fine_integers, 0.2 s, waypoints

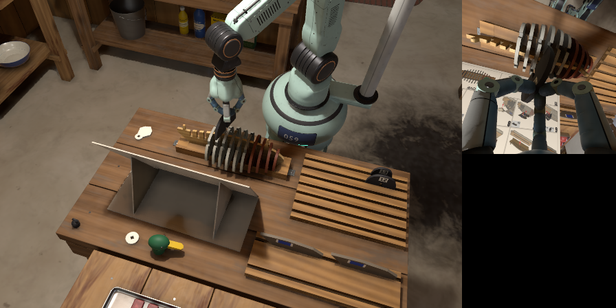R 296 -202 1066, 1 5 -100, 24 97 5, 5, tips 0 -14 132, 5 6 132, -8 6 131. Base. Camera 1077 29 1882, -61 -17 -77, -29 96 2
29594,-20178,106582,3798,31120,809,483,0,-1406,13221,519,559,13243,-755,586,13077,0,0,0

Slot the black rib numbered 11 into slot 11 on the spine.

28613,-25195,104645,1174,31362,617,0,0,-652,12779,-304,-236,12444,29,39,12446,-4,2,4
